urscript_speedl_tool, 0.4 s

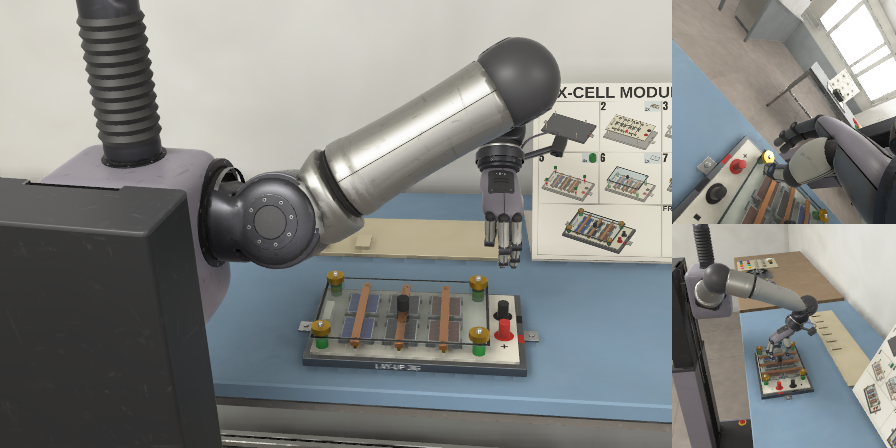R 208 547 973, 0 100 -4, -15 -4 -99, 23, tips 12 21 105, 20 57 105, 5 57 105, -8 34 55. Base. Camera 694, -2 45 89, 100 5 0

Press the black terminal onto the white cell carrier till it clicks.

halt
